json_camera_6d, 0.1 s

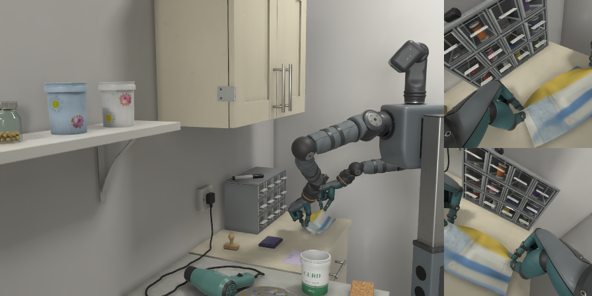R 442 261 1989, -20 98 2, -86 -19 47, 0, tips 15 34 124, 19 47 124, 6 45 62, -10 43 56, -22 42 51. L 330 307 1833, 22 94 27, 79 -2 -61, 0, tips 16 -35 124, 17 -50 125, 6 -45 63, -10 -41 56, -22 -41 51. Camera 621, -1 -99 -15
{"right": {"position": [0.442, 0.261, 1.989], "rotation": [-0.464, -0.076, -0.883, -0.863, -0.186, 0.470], "gripper": 0.000, "thumb": [0.015, 0.034, 0.124], "index": [0.019, 0.047, 0.124], "middle": [0.006, 0.045, 0.062], "ring": [-0.010, 0.043, 0.056], "little": [-0.022, 0.042, 0.051]}, "left": {"position": [0.330, 0.307, 1.833], "rotation": [0.568, -0.346, 0.746, 0.792, -0.016, -0.610], "gripper": 0.000, "thumb": [0.016, -0.035, 0.124], "index": [0.017, -0.050, 0.125], "middle": [0.006, -0.045, 0.063], "ring": [-0.010, -0.041, 0.056], "little": [-0.022, -0.041, 0.051]}}

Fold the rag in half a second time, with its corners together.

{"right": {"position": [0.458, 0.251, 1.978], "rotation": [-0.504, -0.078, -0.860, -0.859, -0.053, 0.509], "gripper": 0.000, "thumb": [0.016, 0.043, 0.121], "index": [0.019, 0.038, 0.121], "middle": [0.006, 0.045, 0.062], "ring": [-0.010, 0.043, 0.056], "little": [-0.022, 0.042, 0.051]}, "left": {"position": [0.346, 0.288, 1.822], "rotation": [0.543, -0.359, 0.759, 0.772, -0.142, -0.619], "gripper": 0.000, "thumb": [0.016, -0.045, 0.121], "index": [0.019, -0.040, 0.122], "middle": [0.006, -0.045, 0.063], "ring": [-0.010, -0.042, 0.056], "little": [-0.021, -0.041, 0.051]}}
